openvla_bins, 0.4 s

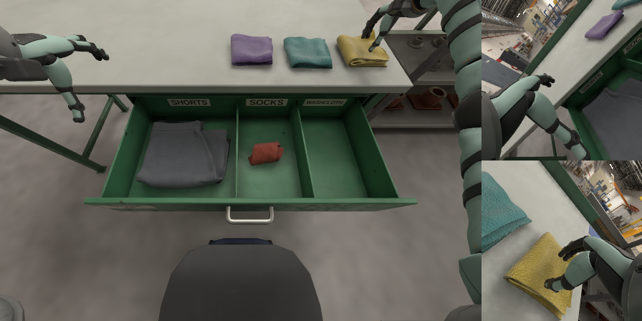R 395 -368 494, 1 39 92, 2 -92 39, 50, tips 13 8 105, 18 70 105, 3 72 105. L -266 -131 297, 0 34 94, 2 94 -34, 81, tips 13 31 89, 18 -110 90, 3 -110 91. Base. Head 0 45. Camera 550, 0 -42 -91

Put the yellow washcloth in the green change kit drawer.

128 137 145 128 128 128 167 128 128 128 127 128 128 128 128 128 128 128 128 128 128 128 255 128 128 128 128 128 128 128 128 128 128 128 128 128 128
